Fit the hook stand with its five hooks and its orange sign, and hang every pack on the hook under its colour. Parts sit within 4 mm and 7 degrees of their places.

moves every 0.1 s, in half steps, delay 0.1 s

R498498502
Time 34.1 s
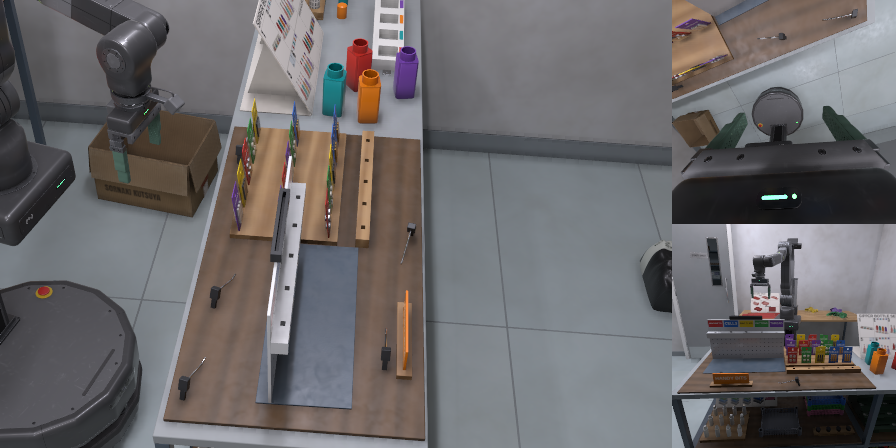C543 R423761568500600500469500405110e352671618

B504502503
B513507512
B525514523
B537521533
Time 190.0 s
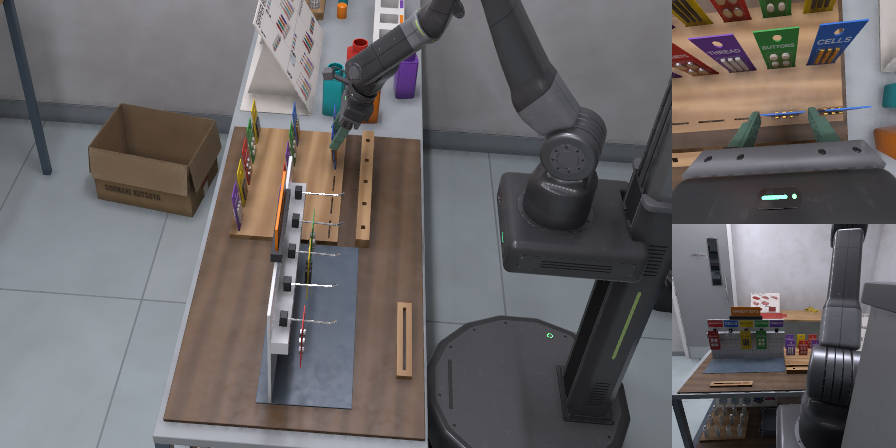C543 R514824672462592502506500600069e575691639

hold
R502498498500500500483
hold
hold
hold
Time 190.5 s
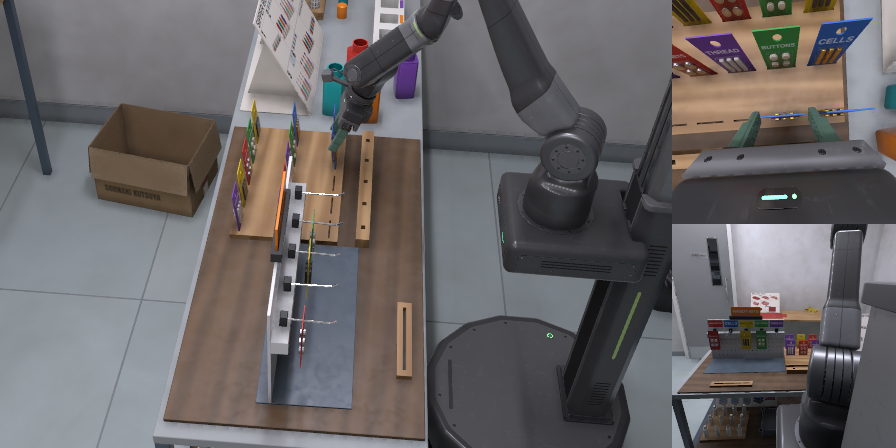C543 R514824672462592502506500600069e575691638

hold
R500500498500500500494
hold
hold
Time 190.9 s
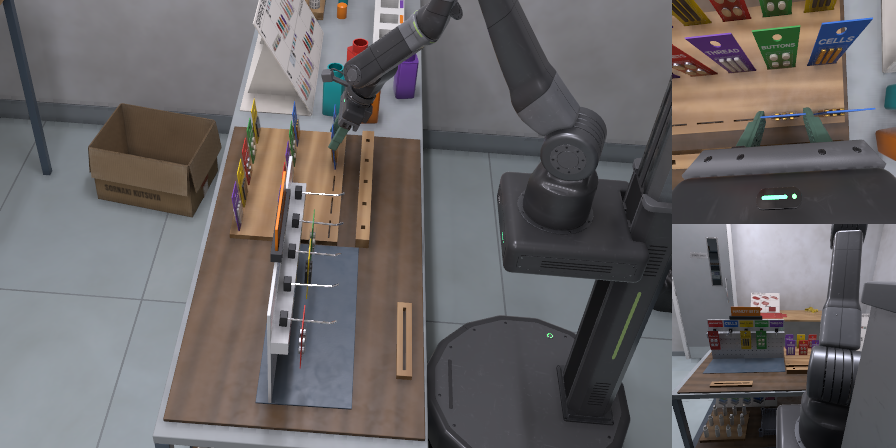C543 R514824672462592502506500600054e575691638

R498476498
R498452491
R504444462500498500500
R513454427501496496500
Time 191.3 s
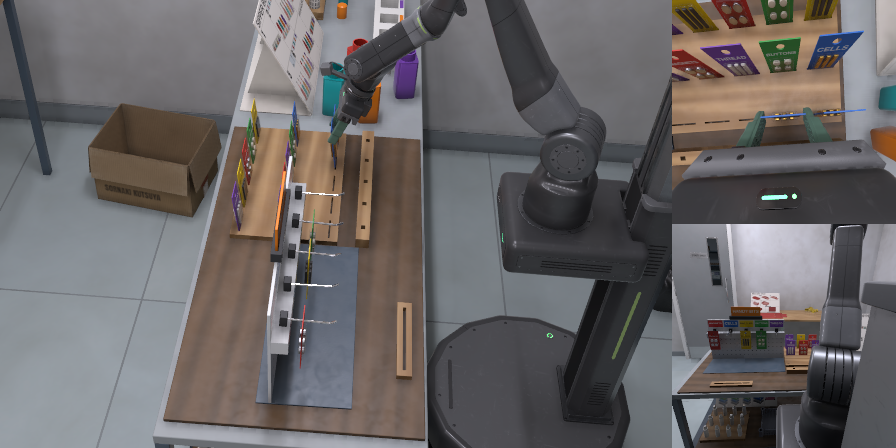C543 R514817669462593502505500600054e580687634

R519462406501494494500
R523468396501494494500
R525476395501494494500
R527480395502494492500
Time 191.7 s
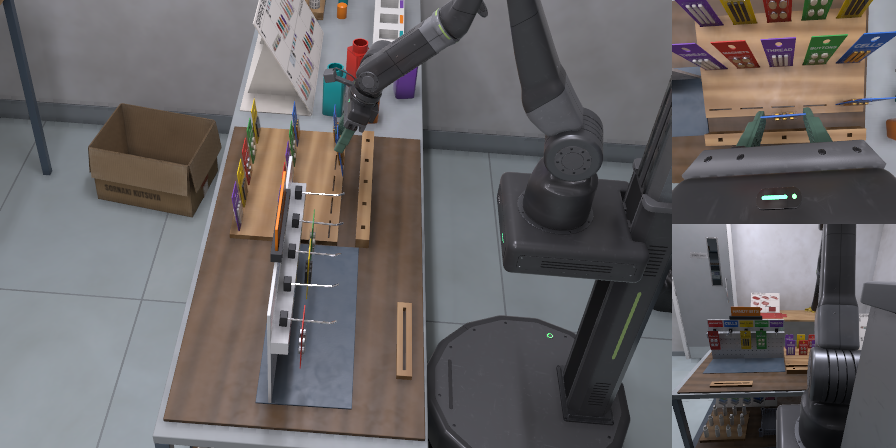C543 R518810647466594502501498600054e587680621

R527482395502496492500
R528484393501496494500
R528486393501496496500
R525488395503498496500
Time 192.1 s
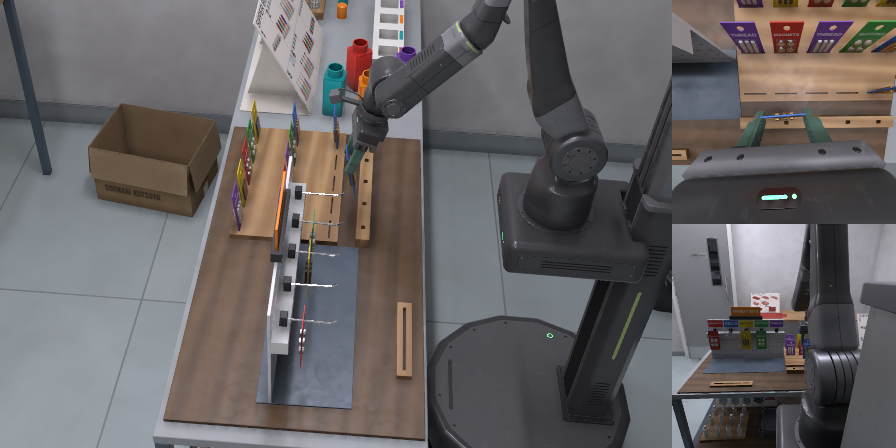C543 R524806624471596503498496600054e595676610

R521490394
R519490394502500498500
R515490395504500501500
R511490394503502505500
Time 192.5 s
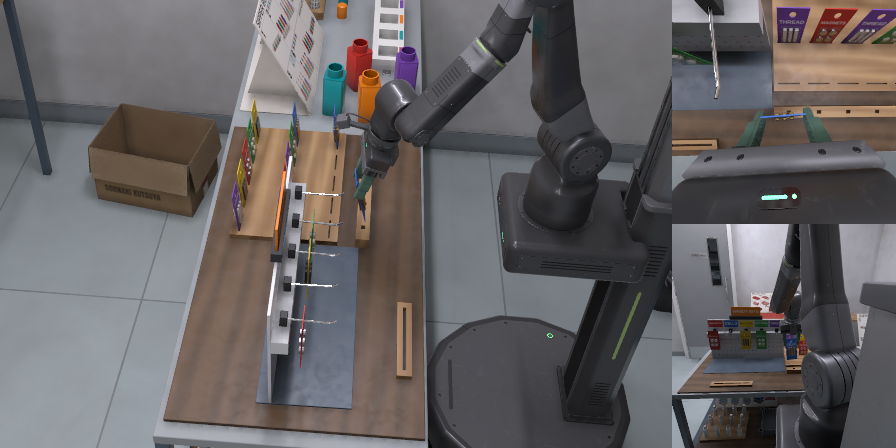C543 R528804601472596506498493600054e600675600

R507488393500502508500
R503486393498502508500
R499484392498502510500
R495482393498504512500
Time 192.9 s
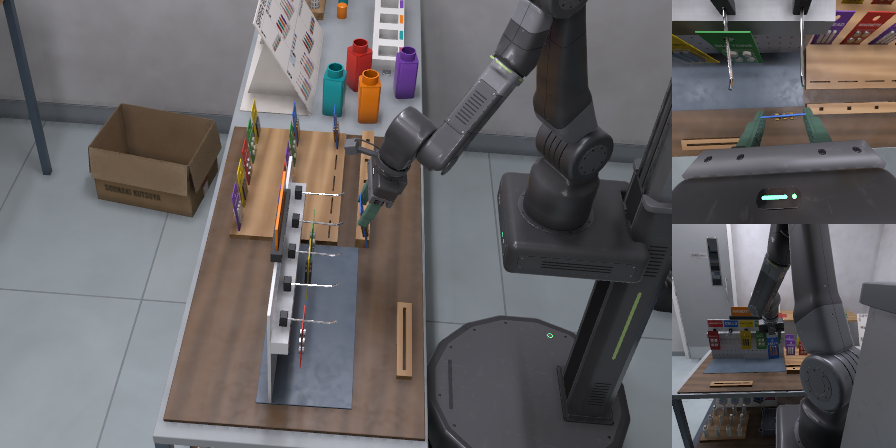C543 R528801578466594508500492600054e603675591

R493478393495504515500
R492478396493504515500
R491480404491502515500
R492484417491502515500
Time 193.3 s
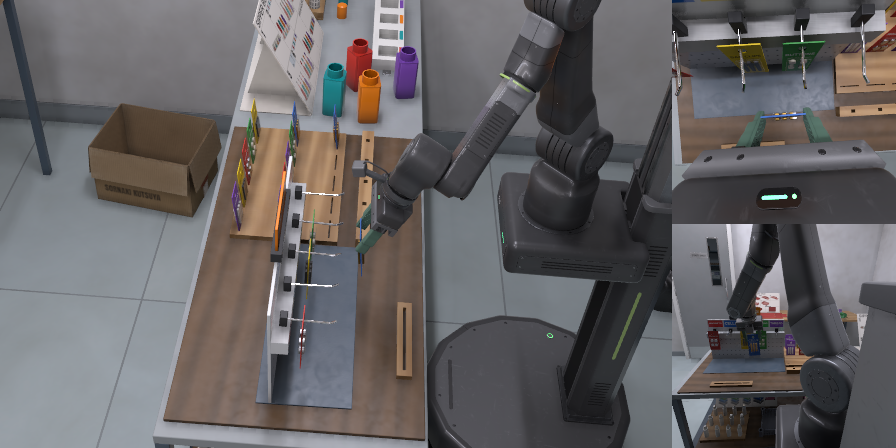C543 R526797555456590506504496600054e605677583

R494488440492502511500
R497492463494502507500
R498496479
R500498490497500504500
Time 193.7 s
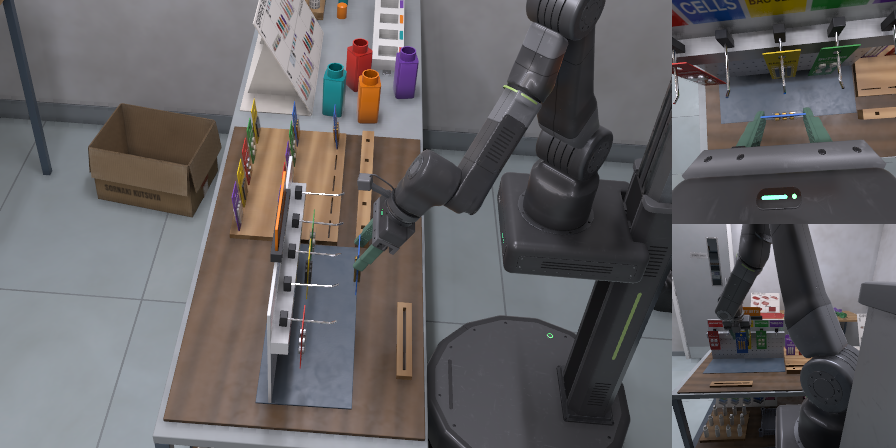C543 R525795545451587503506500600054e605678579

hold
R500498502
R500498502
hold
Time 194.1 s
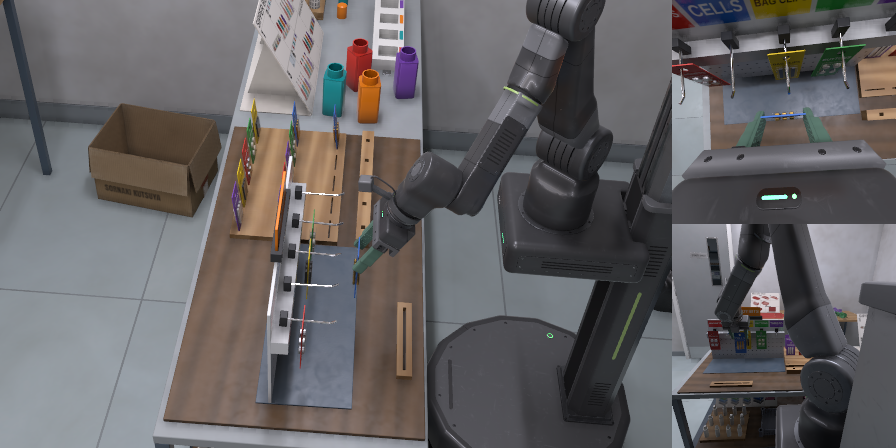C543 R525795544450586502505501600054e605678579

hold
hold
hold
R501498506
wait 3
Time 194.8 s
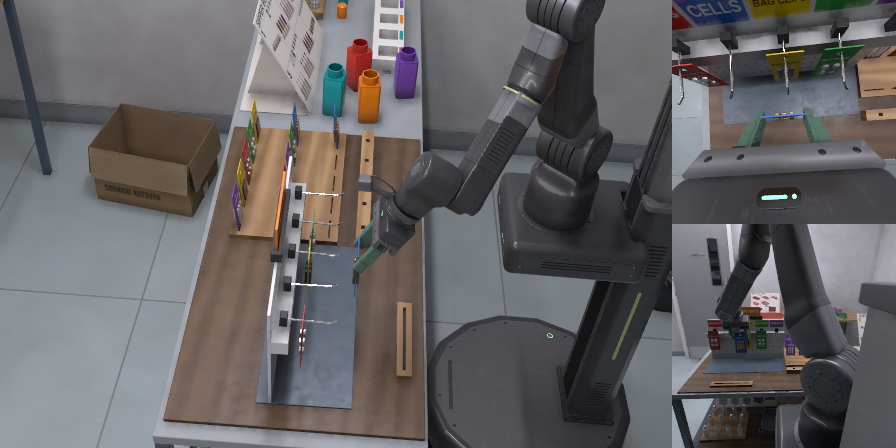C543 R525795545450586502505501600054e605678579

R498500481
R494502458502500500500
R490504437502500498500
R486504428
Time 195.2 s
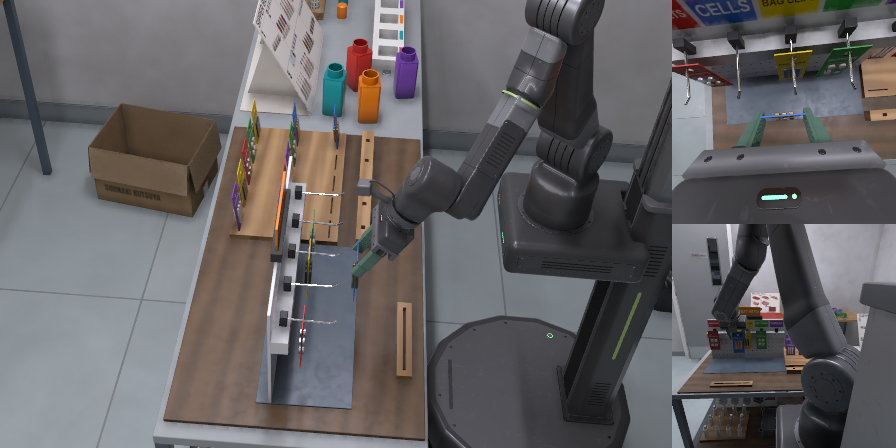C543 R524796538450587503505499600054e603681574

R475506440
R465508462
R462508486
R465510499
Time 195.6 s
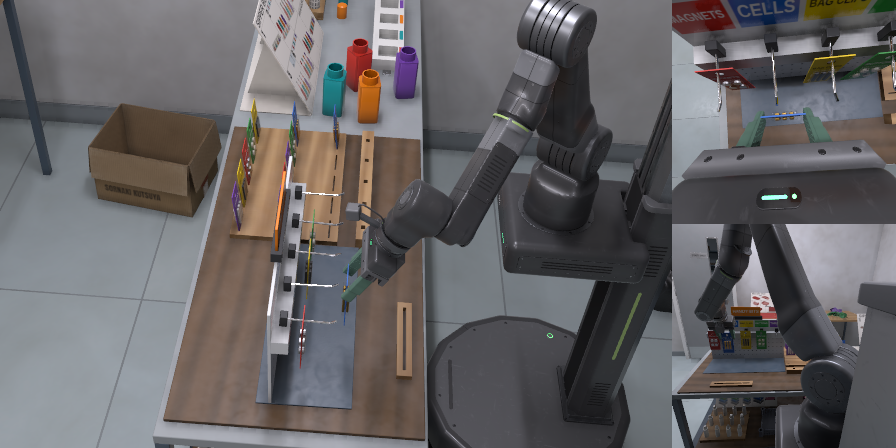C543 R518798527451587503505499600054e598686567

R467508502
R463506503
R461502502
R461502502
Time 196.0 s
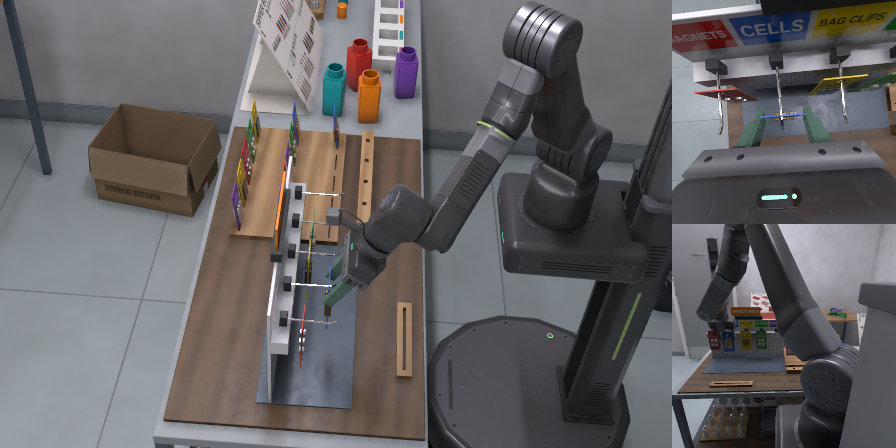C543 R509800527451587503505499600054e593689566

R463500503
R469500502
R483502503
R495504503500500500514
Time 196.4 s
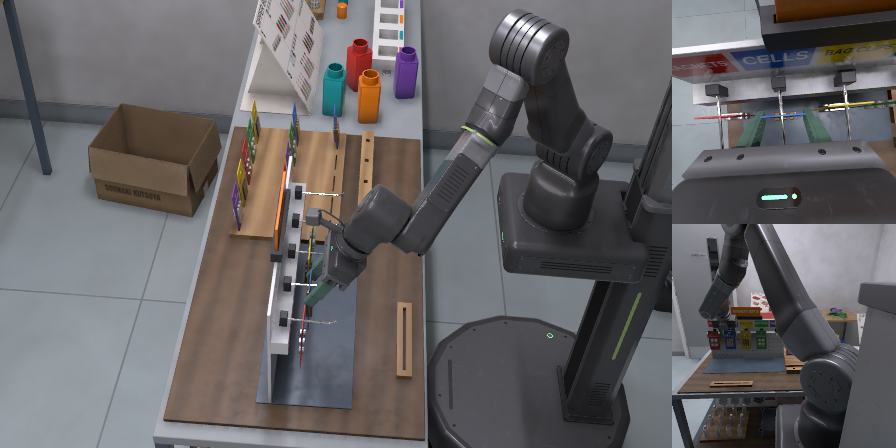C543 R502800527451587503505499600054e589691565

hold
hold
hold
hold
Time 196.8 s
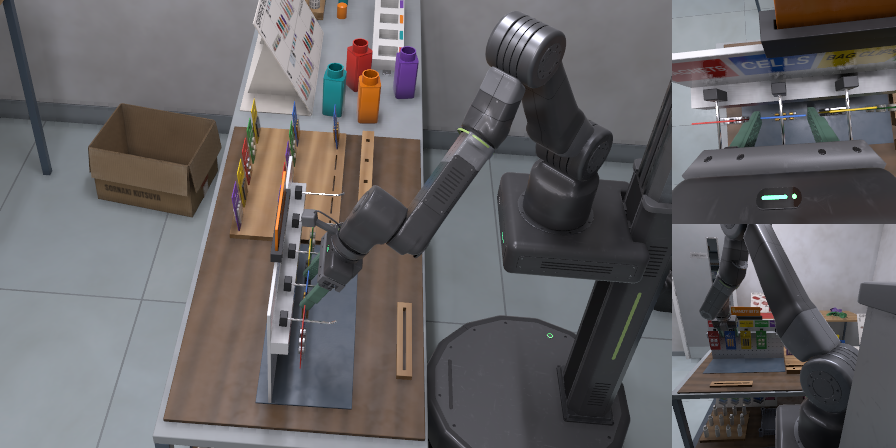C543 R501801527451587503505499600068e589692565

hold
hold
hold
hold
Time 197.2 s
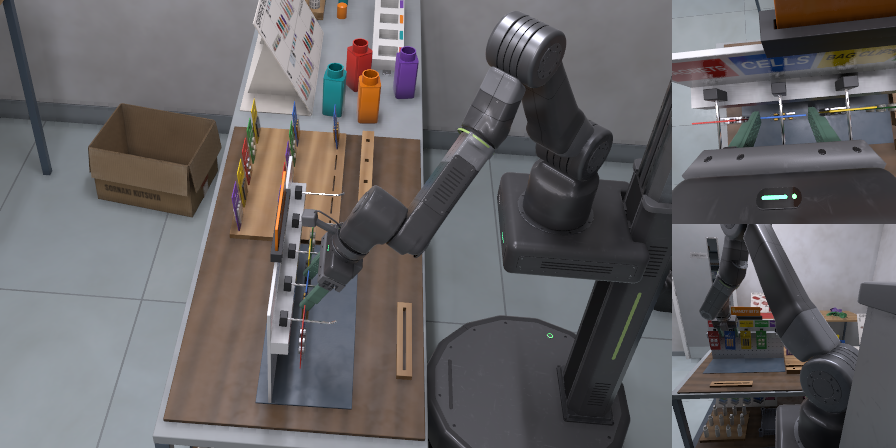C543 R501801527451587503505499600068e589692565

R514478501
R526456503
R533440519500502500500
R533440539498506498500
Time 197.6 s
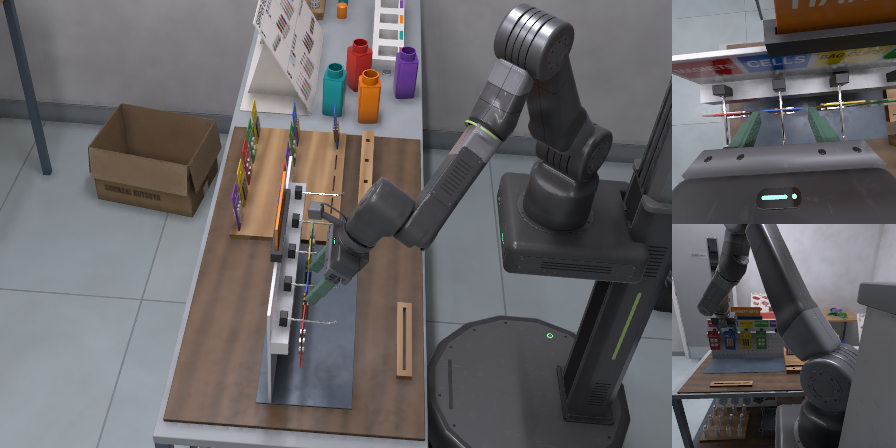C543 R506793528451587503506499600068e594687569

R523452568495510493500
R512468594496512489500
R507478607496514489500
R509482608494514489500
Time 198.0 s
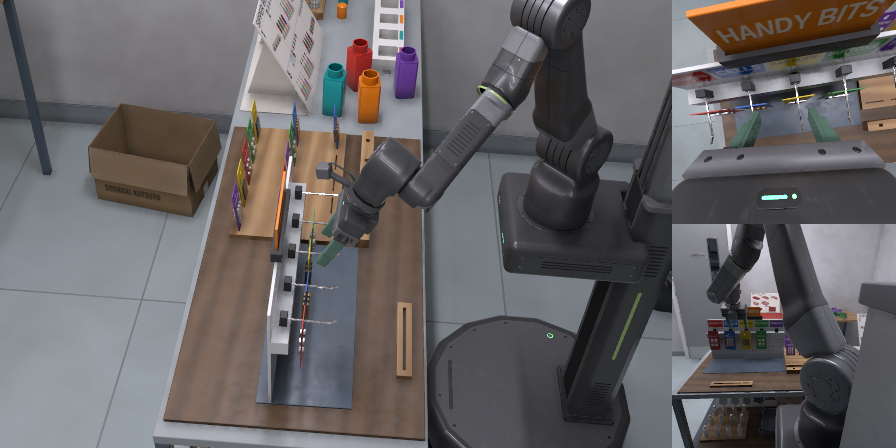C543 R509785547457590504514502599068e600679581

R511488606494512489500
R511492606496512489500
R511498608496510489500
R511502608496508489500
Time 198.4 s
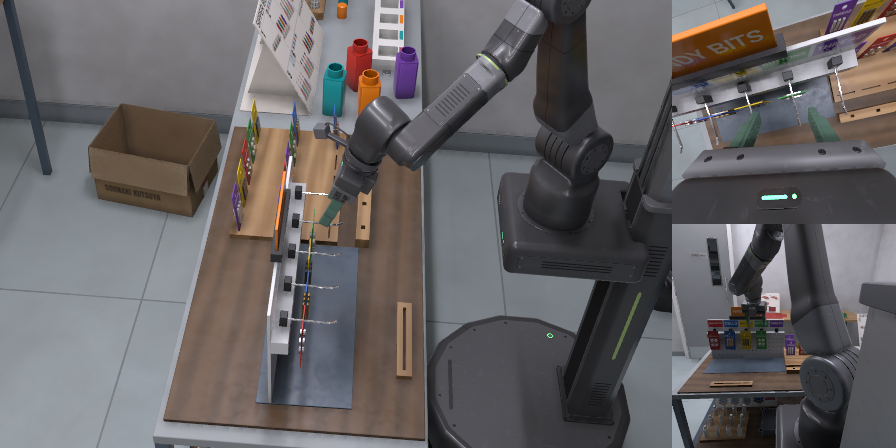C543 R511784570465594504523505597068e602675592

R509506608496506489500
R509512606498506489500
R509516606498504491500
R508518604495502493500
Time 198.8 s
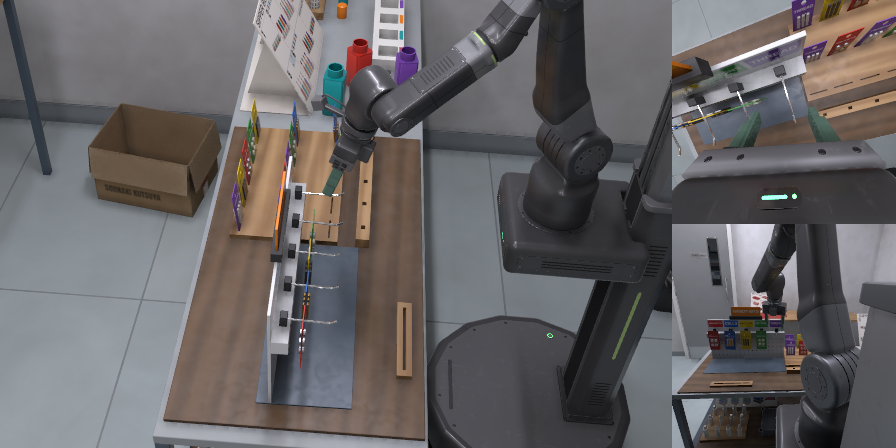C543 R513787593472596502527506596068e602674600

R506520603497500495500
R506524603497498495500
R508526604
R506526603498498498500
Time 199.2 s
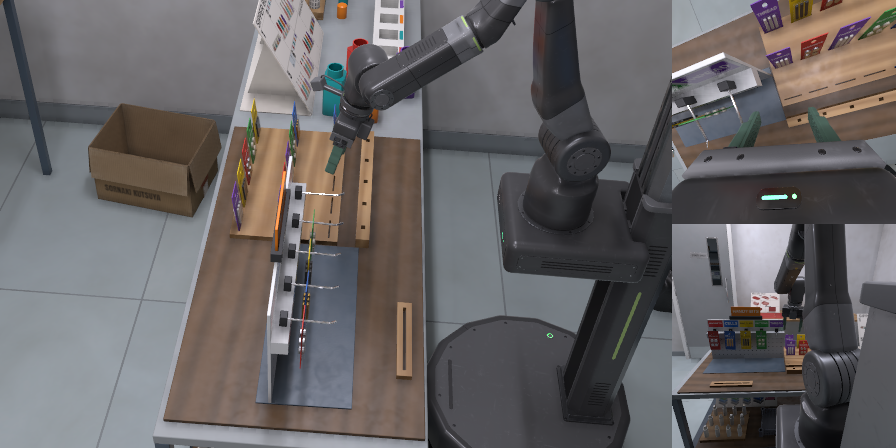C543 R514792615475597498526508596068e599675608

R506528601498496500500
R506528601500494500500
R508528602500494502500
R510528602501494504500
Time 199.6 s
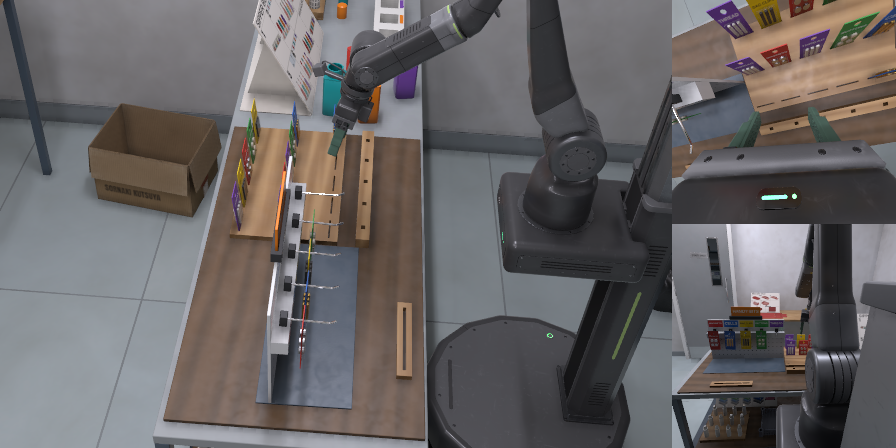C543 R516798638475597496522510597068e593677617

R510526602503492505500
R512526602503492505500
R514524603505492507500
R516522603506492509500
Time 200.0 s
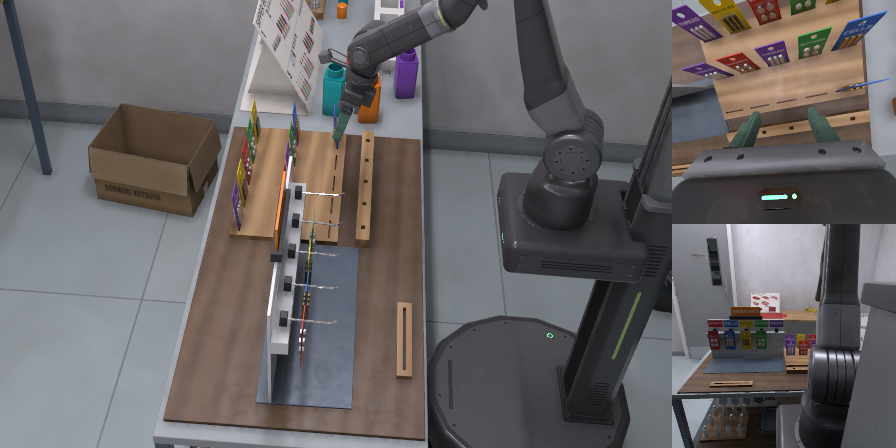C543 R518804660472596496516509598068e588680629

R516518603508492510500
R516518601510492510500
R512514592510492510500
R509510579509494508500
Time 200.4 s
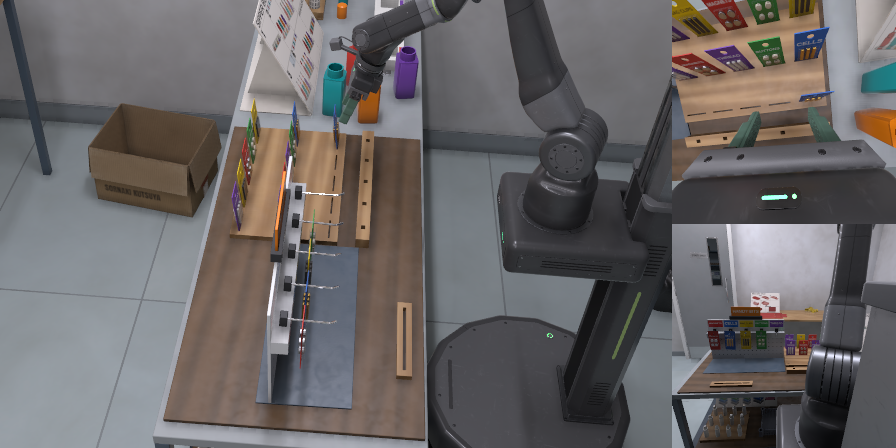C543 R521808682465593499509504600068e587684640

R505506556507496506500
R503504535505496505500
R502500519504498503500
R504500511
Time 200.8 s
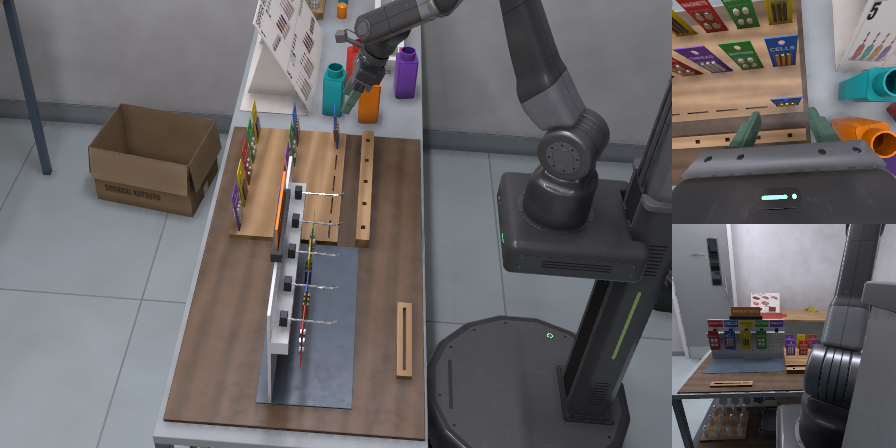C543 R521810692461592502506501600068e586686645

R504498503502500500500
R502498498
hold
hold
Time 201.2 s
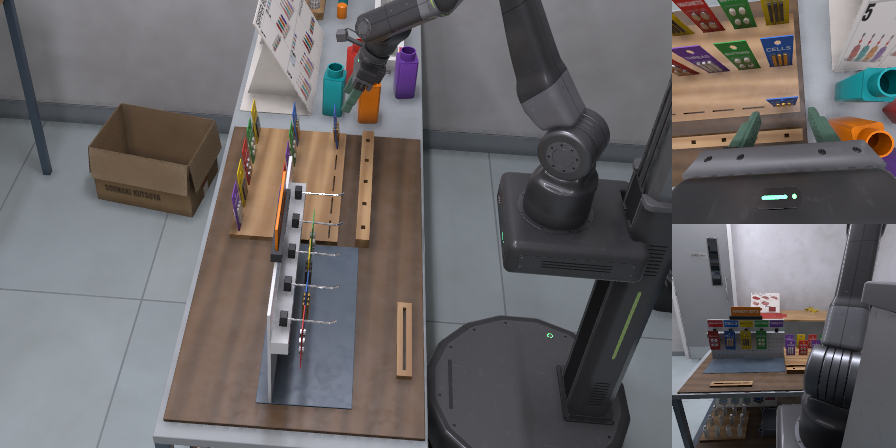C543 R521810692461592502506500600068e586686646

hold
hold
hold
R501498494
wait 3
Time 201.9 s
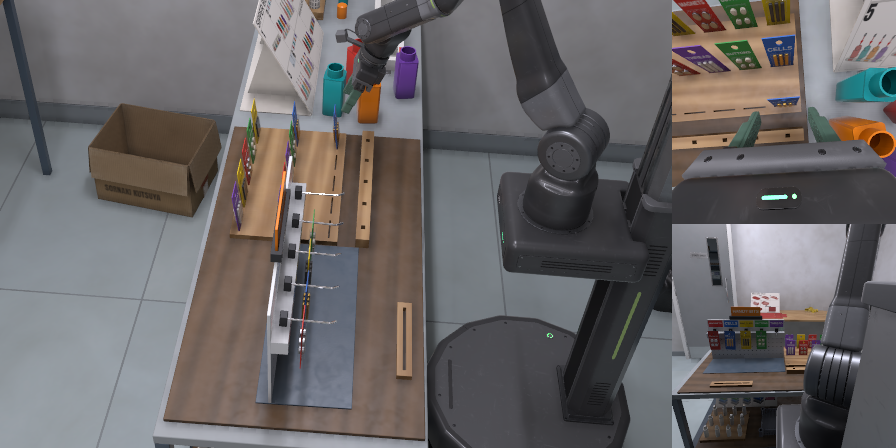C543 R521810692461592502506500600068e586686645

R495516497
R484536497
R480548498
R480548498
R484542499
